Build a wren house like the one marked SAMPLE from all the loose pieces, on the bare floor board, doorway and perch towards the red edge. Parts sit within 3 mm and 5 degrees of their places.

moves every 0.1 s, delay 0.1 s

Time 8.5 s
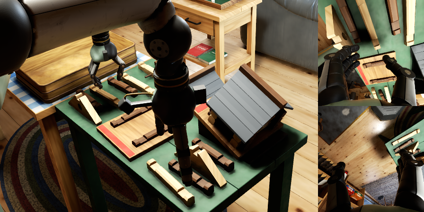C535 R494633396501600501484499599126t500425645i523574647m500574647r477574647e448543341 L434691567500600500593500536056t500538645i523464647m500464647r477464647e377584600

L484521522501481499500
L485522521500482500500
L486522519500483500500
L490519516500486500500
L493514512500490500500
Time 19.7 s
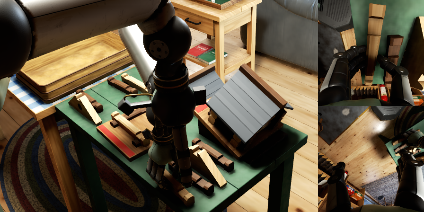C535 R494633395500600501484499599126t500425645i523574647m500574647r477574647e447543340 L485715462501600500582499557022t500521644i523482646m500481646r477481646e458606520

L497488503t500484494i500509497m500509497
L495480508
L491473515r500508498
L486467525t500485495
L482467533
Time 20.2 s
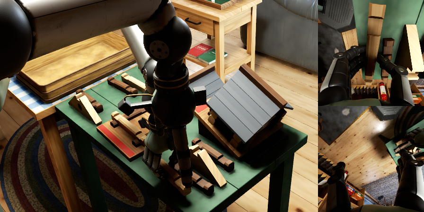C535 R494633395500600501484499599126t500425645i523574647m500574647r477574647e447543340 L481703468501600500582499557021t500520644i523482646m500482646r477481646e458600530

L481473541
L481482545
L482491549500499501500t500487495i500508498m500508498r500507498
L483497553e477490545
L486500555
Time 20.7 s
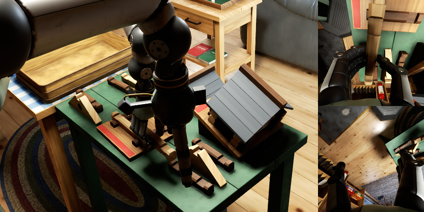C535 R494633396500600501484499599126t500425645i523574647m500574647r477574647e447543340 L473695494501600500582499557021t500520644i523482647m500481646r477481646e450593555

L490500555t500488496m500507498
L493501556i500507498
L496502555500499500500t500489496r500506498
L499506555
L501509549
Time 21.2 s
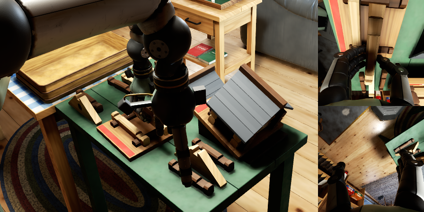C535 R494633396500600501484499599126t500425645i523574647m500574647r477574647e447543340 L472697523501600500581499558021t500520644i523482647m500481647r477481646e434590576

R499499500 L502513539e485500512
L502515529
L502513517
L500510509
L500505503
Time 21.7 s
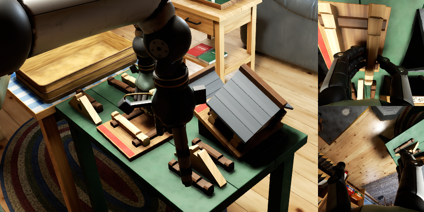C535 R494633396500600501484499599126t500425645i523574647m500574647r477574647e448543340 L474704537500600500581500558021t500520644i523482647m500481647r477481646e429592580

hold
hold
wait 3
L499499499
L499499498
hold
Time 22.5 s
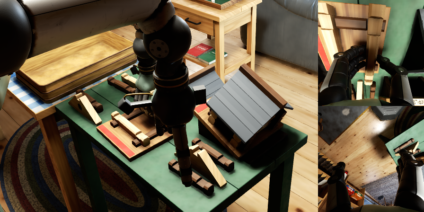C535 R494633396500600501484499599126t500425645i523574647m500574647r477574647e447543340 L474704537501600500581499558021t500520644i523482647m500481647r477481646e429592580

hold
hold
L498501501499498501500
L497504501499497501500
L497507501499498500500
L498509500
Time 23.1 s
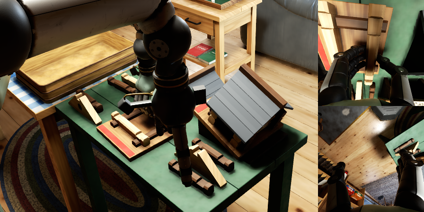C535 R494633396500600501484499599126t500425645i523574647m500574647r477574647e447543340 L473706537500600499580501560021t500520644i523482647m500481647r477481646e429593580

L498508500
L499506499
L499505499
L499503500
L499501500
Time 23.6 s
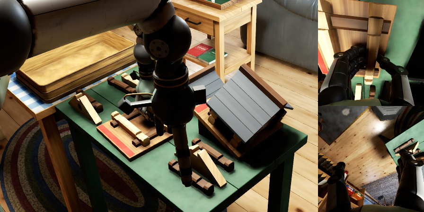C535 R494633396500600501484499599126t500425645i523574647m500574647r477574647e447543340 L473710537500600499580501560021t500521644i523482647m500482647r477481646e429595579

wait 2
Lt500495498i500503499m500503499r500503499
Lt500499500i500501500m500501500r500501500
L499498500t500501500i500499500m500499500r500499500
hold
L499498500t500501500i500499500m500499500r500499500
L499497500i500499500m500499500r500498500
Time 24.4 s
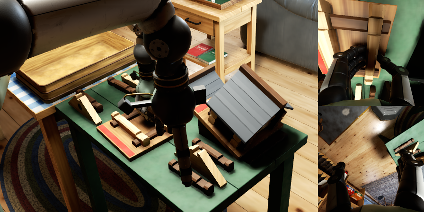C535 R494633396500600501484499599126t500425645i523574647m500574647r477574647e448543340 L473710537500600499580501560025t500523645i523481647m500480647r477480647e429595579

Lt500505500i500495500m500495500r500495500
L499497500t500509500i500490500m500491500r500492500
L498493501t500511500i500488500m500489500r500490500
L497487504t500512500i500488500m500488500r500489500
L492482512500499500500t500508500
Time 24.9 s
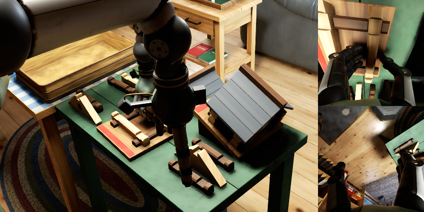C535 R494633396500600501484499599126t500425645i523574647m500574647r477574647e448543340 L473706538500600499580501560046t500533645i523469647m500469647r477469647e428594581

L486480521500498500500
L479484532500498500500
L475491541500498500500
L471498547500498501500r500499500e464492518
L470501548500497501500
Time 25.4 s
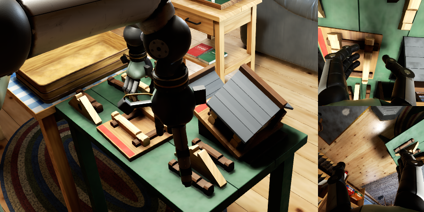C535 R494632396500600501484499599126t500425645i523574647m500574647r477574647e447543340 L463700557500600499577501563055t500537645i523465647m500464647r477465647e411588592

L471502548501497500500
L471503547501497500500
L470503548
L470503547500498500500
L473503543501497500500
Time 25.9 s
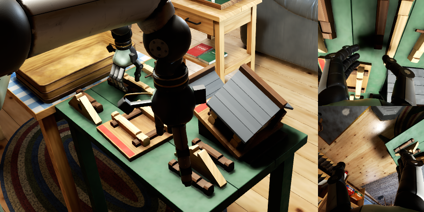C535 R494632396501600501484499599126t500425645i523574647m500574647r477574647e447543340 L448702583500600499574501567055t500538645i523465647m500464647r477464647e390587598

L476503538501497500500
L483501527
L489500516
L496499507
hold
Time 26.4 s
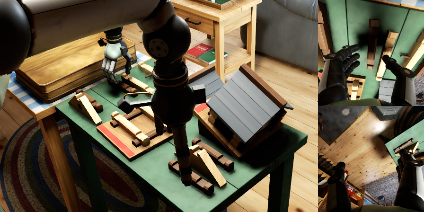C535 R494632396501600501484499599126t500425645i523574647m500574647r477574647e448543340 L441703597500600500572500569055t500538645i523465647m500464647r477464647e382587599

L499499499
hold
hold
hold
L500506499t500496500i500504500m500504500r500503500
L500514499t500493500i500507500m500507500r500507500
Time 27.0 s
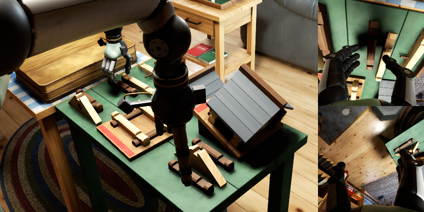C535 R494632396501600501484499599126t500425645i523574647m500574647r477574647e448543340 L441704597500600500572500569055t500537645i523465647m500464647r477464647e382588599

L499519499t500490500i500510500m500510500r500510500
L500520499500500499500t500489500i500511500m500511500r500511500e514504499
L499517499t500488500i500512500m500512500r500512500e512503499
L500511499t500497499i500502499m500502499r500502499e508505499
L498505499t500489497i500506498m500506498r500505499e503504499
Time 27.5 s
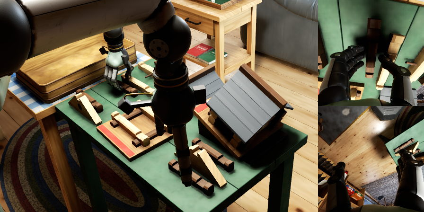C535 R494632396501600501484499599126t500425645i523574647m500574647r477574647e447543340 L441714597500600500572500569028t500524645i523479647m500479647r477478647e387590599

Lt500498500i500503500m500503500r500502500
Lt500497501m500504501r500504501
Lt500499500i500501500m500500501r500501500
L500494498t500489496i500504498m500504498r500504498
L501489497500499500500t500481492i500508497m500508497r500508497
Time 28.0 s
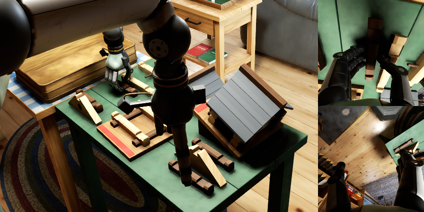C535 R494632396500600501484499599126t500425645i523574647m500574647r477574647e448543340 L441714597500600500572500569024t500522645i523481647m500480647r477480647e387590599

L503483492500496500500t500483493
L505478485501493500500t500484494i500509497m500509497r500509498
L509477476501489500500
L513478469500485500500
L516481465500482500500t500485494
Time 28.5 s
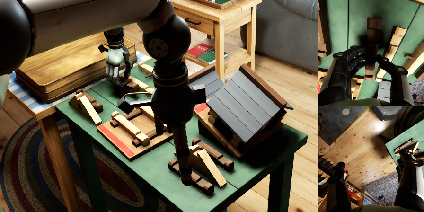C535 R494632396501600501484499599126t500425645i523574647m500574647r477574647e448543340 L444705589501600500562499578021t500519644i523481646m500481646r477481646e386588599

L516484464500481500500
L517485462500481500500
L516486462499481500500t500486495m500508497r500508497
L515489462500480501500i500508497
L516491462500480501500
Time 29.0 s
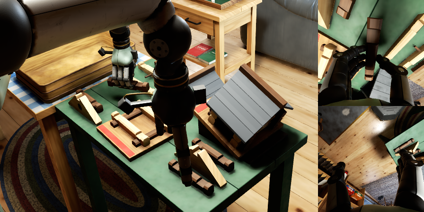C535 R494633396500600501484499599126t500425645i523574647m500574647r477574647e448543340 L452697569501600500532500595021t500520644i523481646m500481646r477481646e396588597

L517494462500481500500i500508498r500507498
L516496463500481500500
L516497462499481500500e534500488
L516497462499480500500e535499486
L516497463500480500500e535501484
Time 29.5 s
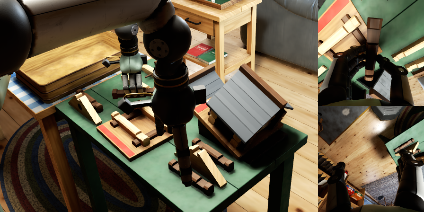C535 R494632396501600501484499599126t500425645i523574647m500574647r477574647e448543340 L461694549500600499496501600021t500520644i523481646m500481646r477481646e413589591

L516497462500481500500
L516497463500481499500
L516497463500481499500
L515500464500481500500
L514504466500482500500
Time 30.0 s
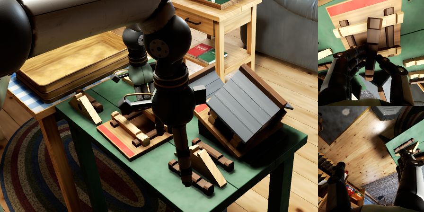C535 R494633396500600501484499599126t500425645i523574647m500574647r477574647e447543340 L469693528500600499461501592021t500520644i523481646m500481646r477481646e429593580

L512508472500485500500
L509512478500489500500
L505512486500493499500
L502510493500496499500e507505492
L499505498
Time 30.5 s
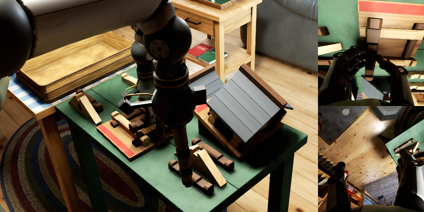C535 R494633396500600501484499599126t500425645i523574647m500574647r477574647e447543340 L474699516500600500442501581021t500520644i523481646m500481646r477481646e437598571

hold
L499500500
hold
hold
L498501502498499499500
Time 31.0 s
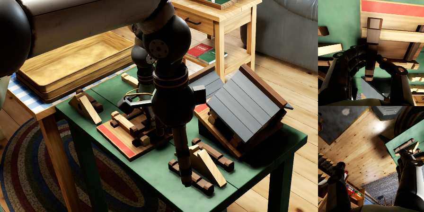C535 R494633396500600501484499599126t500425645i523574647m500574647r477574647e447543340 L474700515501600499441501581021t500520644i523481646m500481646r477481646e437598571

L497504503497499499500
L497507503
L499509501
L499509500
L499507499
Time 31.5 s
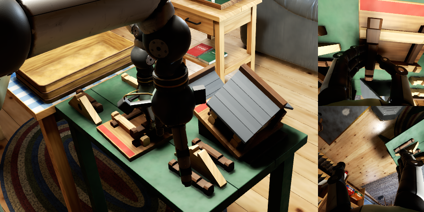C535 R494632396501600501484499599126t500425645i523574647m500574647r477574647e447543340 L474704516501600497440503580021t500520644i523481646m500481646r477481646e436600572

L499505499
L499504500
hold
hold
hold
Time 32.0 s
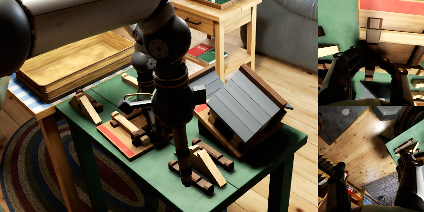C535 R494632396501600501484499599126t500425645i523574647m500574647r477574647e447543340 L474706516501600497440503580021t500520644i523481646m500481646r477481646e436601572

Lt500490496i500506498m500506498r500505498
L498500501t500497499i500502500m500502500r500502500
Lt500501500i500499500m500499500r500499500
L499499501
Lt500501500i500499500m500499500r500499500
L499498500i500499500m500499500r500499500
L498498500t500503500i500497500m500497500r500497500
L499497500t500508500i500493500m500494500r500494500
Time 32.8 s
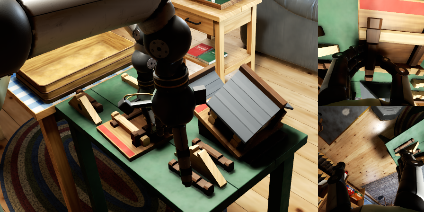C535 R494633396500600501484499599126t500425645i523574647m500574647r477574647e447543340 L474705516501600497440503580025t500522644i523479647m500479646r477479647e436601572

L499494501t500511500i500490500m500490500r500491500
L497489502500499500500t500512500i500488500m500489500r500489500
L493484505500496500500t500510501i500491500m500491500r500491500
L489480509500493500500m500494500r500494500
L482481516500489500500i500497500
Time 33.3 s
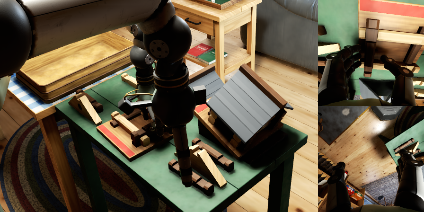C535 R494633396500600501484499599126t500425645i523574647m500574647r477574647e447543340 L472700518501600497437503578051t500535645i523466647m500466647r477466647e433598576

L476484521500486500500
L471490525500484500500t500501500e471491522
L469495528500481500500
L469498528500481501500
L468499527500481501500
